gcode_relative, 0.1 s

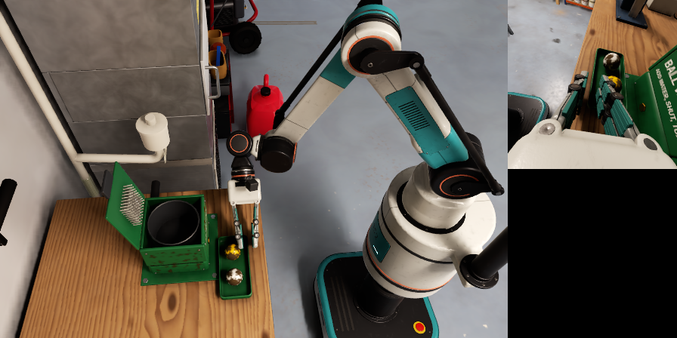R 551 61 41, 0 82 -57, 100 0 0, 24. Camera 578 556 968, -5 -62 -78, -100 8 0

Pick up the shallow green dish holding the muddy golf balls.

G4 P0
